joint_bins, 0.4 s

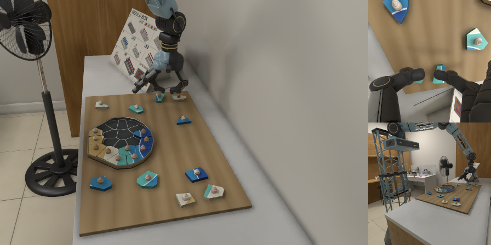R joints -29 80 -1 66 3 34 -134, 753 376 68, -1 0 -100, -94 34 1, 17, tips 0 -22 158, 30 124 157, 0 19 160, -30 125 157. Torso joints 873. Base. Camera 441 -645 615, 30 78 -54, 94 -32 6

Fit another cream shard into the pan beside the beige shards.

132 151 134 72 121 160 119 29 128 128 128 128 128 128 128 128 128 128 128 128 127 128 128 128
